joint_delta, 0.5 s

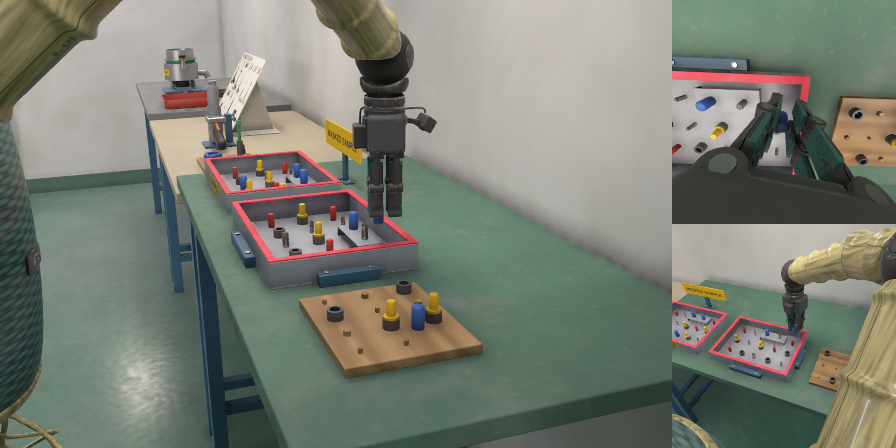R joints 134 5 47 94 -41 -60 64, 712 114 105, 0 0 -100, -10 -100 0, 16. Torso joints 482. Camera 480 -945 428, 14 94 -31, 99 -15 -2

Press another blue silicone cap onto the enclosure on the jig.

R464453544456484485407499
